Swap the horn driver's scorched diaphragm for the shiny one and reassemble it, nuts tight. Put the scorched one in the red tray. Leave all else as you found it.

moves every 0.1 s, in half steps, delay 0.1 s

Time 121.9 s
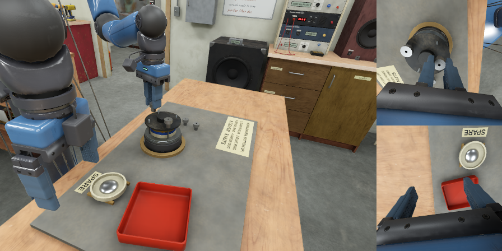C531 R459568315500600500518500598094e405535370 L482573403500600499434501575022e432529464

L539502596503568499500
L539504596503568499500
L538510591500568500500
L531532578500568500500
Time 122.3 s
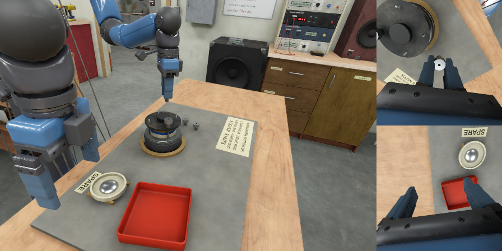C531 R459568316500600500518500598094e405535370 L491574424500600499480501598022e431533475

L524556562501568498500
L517572539501568498500
L509580517501568498500
L502576504501570498500
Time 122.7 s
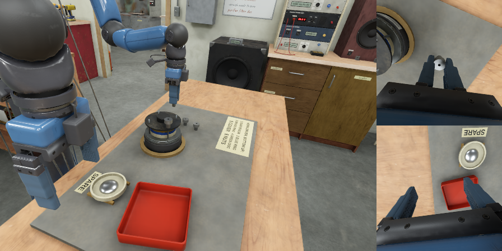C531 R459568316500600500519500598094e405535370 L495589434500600500532500595022e430535480

L500564500501566498500
L498544499498554499500
L498526499498540499500
L500512500500524500500
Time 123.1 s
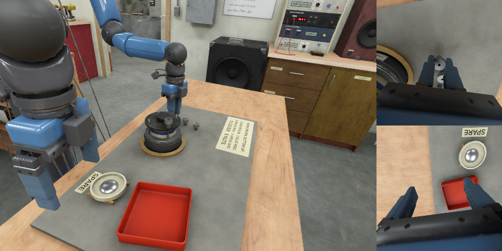C531 R459568315500600500519500598094e405535370 L495600434500600499568500573022e429535480

hold
hold
hold
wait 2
L498498499
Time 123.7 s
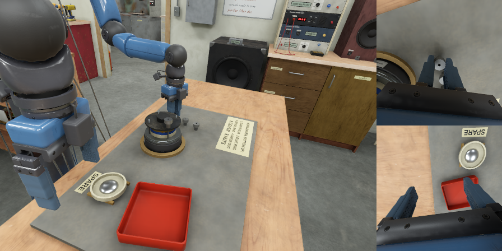C531 R459568316500600500519500598094e405535370 L495600433500600500571500571022e430535480

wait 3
L500504500
L500508500
L500510500
L499510502500500500514
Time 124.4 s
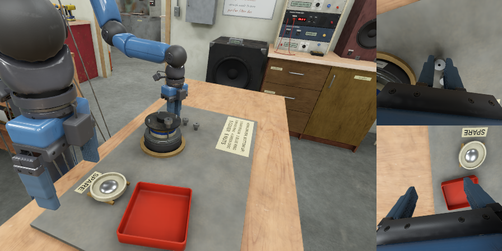C531 R459568316500600500519500598094e405535370 L495602433500600500571500571022e430535480

hold
hold
L500500500
hold
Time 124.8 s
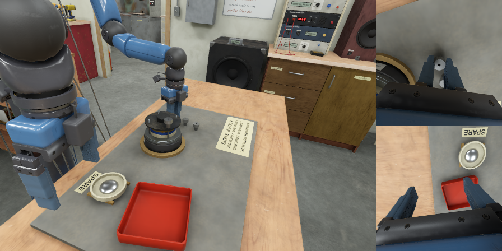C531 R459568316500600500519500598094e405535370 L495603434500600500571500571036e430535480

hold
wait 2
L500488500
L500472500500506500500
L499450502500528500500
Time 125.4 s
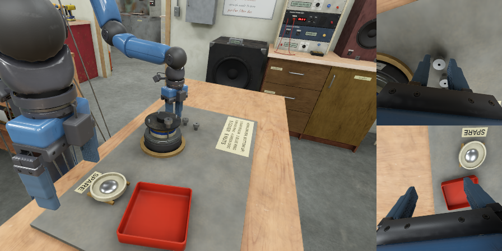C531 R459568316500600500518500598094e405535370 L495601433500600500571500570036e430535480

L500430500500556500500
L500420493500582500500
L498418483500600500500
L498426464500610500500
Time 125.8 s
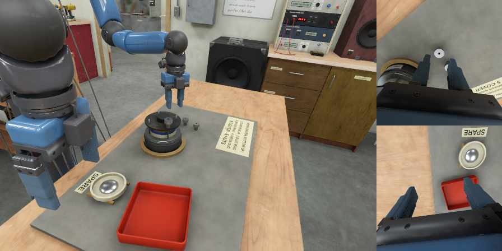C531 R459568316500600500519500598094e405535370 L495585433500600499596500528036e430534479

L497440445501610498500
L497460429501610498500
L496480419502610501500
L496492415502610501500
